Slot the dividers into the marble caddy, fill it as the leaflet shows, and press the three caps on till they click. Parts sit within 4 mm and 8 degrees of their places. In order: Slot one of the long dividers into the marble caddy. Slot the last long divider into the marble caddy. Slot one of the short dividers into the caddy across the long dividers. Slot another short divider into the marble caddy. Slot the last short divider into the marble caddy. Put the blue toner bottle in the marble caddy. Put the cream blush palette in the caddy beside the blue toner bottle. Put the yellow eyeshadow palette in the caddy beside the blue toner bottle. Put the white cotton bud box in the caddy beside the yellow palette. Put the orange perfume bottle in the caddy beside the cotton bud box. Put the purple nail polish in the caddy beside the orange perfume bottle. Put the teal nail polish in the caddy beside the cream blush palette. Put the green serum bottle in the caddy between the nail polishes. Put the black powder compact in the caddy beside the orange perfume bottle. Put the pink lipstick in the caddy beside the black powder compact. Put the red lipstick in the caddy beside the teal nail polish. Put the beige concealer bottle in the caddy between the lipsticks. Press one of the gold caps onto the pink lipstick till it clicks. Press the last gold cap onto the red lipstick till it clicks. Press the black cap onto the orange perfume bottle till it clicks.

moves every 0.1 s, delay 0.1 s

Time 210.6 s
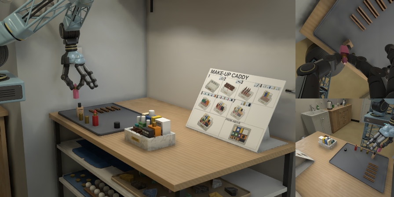C513 R413596733507600499595493471010t500481675i530596675m500514678r470604673e439470634

R538498452499507500500e490497445
R537499452499507500500e488497446
R537499452499507500500e485498448
R539499451499507500500e483499450
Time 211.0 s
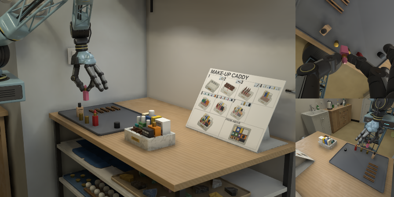C513 R429595712506600498592493461010t500481675i530594676m500514678r470602674e434469610

R540499450500508500500e481500451
R539499450500508500500e480501454
R539499450499508499500e480502459
R539498451499508499500e480503462
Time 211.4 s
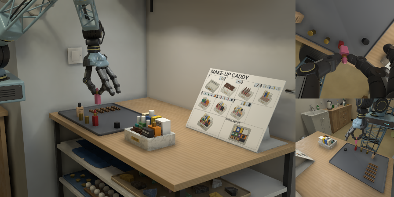C513 R446594690505600497587494451010t500481675i530594676m500514678r470602674e425470589

R540498451499508499500e480504465
R540499450499507500500e481505468
R539499451500507500500e482506471
R539498451500507499500e484506474
